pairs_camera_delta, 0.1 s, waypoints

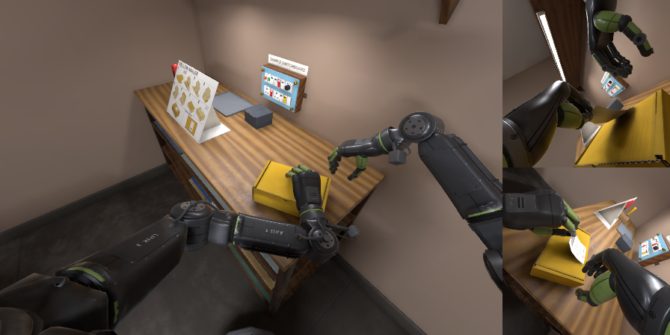R 282 17 607, -1 72 70, -80 -42 42, 35, tips 15 22 124, 21 72 125, 4 72 125, -12 73 121, -28 74 109. L 148 28 609, -17 -24 96, -11 97 22, 0, tips 15 -42 124, 21 -52 125, 4 -51 124, -12 -47 122, -27 -49 110. Base. Head 12 43. Camera 586, 0 -72 -69

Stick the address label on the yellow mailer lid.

R: position x=-10 y=-14 z=+14 rotation rx=+0.2 ry=-0.2 rz=-0.4 grip=-1 thumb thumb_x=+0 thumb_y=+0 thumb_z=+0 index index_x=+0 index_y=-1 index_z=+0 middle middle_x=+0 middle_y=+0 middle_z=+0 ring ring_x=+0 ring_y=+1 ring_z=+0 little little_x=+0 little_y=+1 little_z=+0 | L: position x=+0 y=+21 z=+7 rotation rx=+0.2 ry=+0.1 rz=+0.4 grip=+1 thumb thumb_x=+1 thumb_y=-9 thumb_z=-4 index index_x=-1 index_y=+6 index_z=-2 middle middle_x=+0 middle_y=+4 middle_z=-2 ring ring_x=+0 ring_y=-1 ring_z=+0 little little_x=+0 little_y=+0 little_z=+0 | base forward=+0 left=+0 turn_left=+0.0 | head pan=+1.0 tilt=-0.1
